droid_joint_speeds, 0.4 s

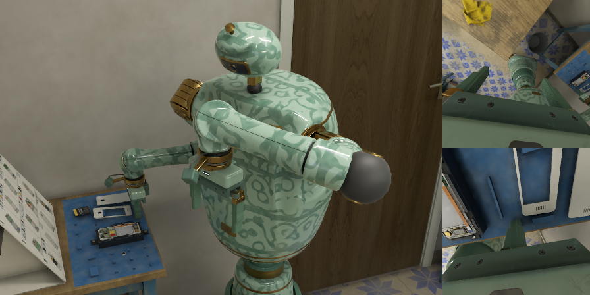R joints -35 12 40 121 70 -112 36, 129 -464 13, 0 0 -100, -43 -90 0, 0. L joints 126 47 -91 118 -104 121 -148, 368 185 436, 0 0 -100, 0 -100 0, 110. Torso joints 356. Base. Camera 1017 880 1074, -62 -64 -45, -72 69 -1

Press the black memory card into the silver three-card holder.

[-0.04, -0.03, 0.01, 0.05, -0.01, 0.02, 0.00, 1.00, 0.00, 0.00, 0.00, 0.00, 0.00, 0.00, 0.00, 0.00, 0.000, 0.000, 0.000, 0.000]
